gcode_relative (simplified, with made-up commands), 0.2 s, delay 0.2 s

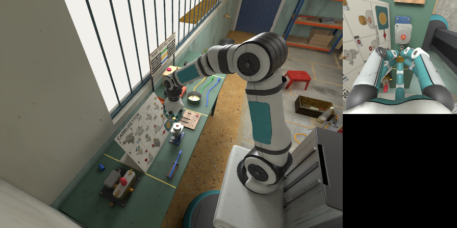R 492 -199 214, 0 1 -100, -61 79 1, 16, tips 0 -16 146, 15 -5 146, 10 13 146, -9 13 146, -15 -5 146. Base. Camera 234 391 935, 29 -62 -73, -91 -41 -1

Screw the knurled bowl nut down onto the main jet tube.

G91 G1 X-0.8 Y-4.7 Z-23.2 A0.1 B-0.1 C4.7 S1.5
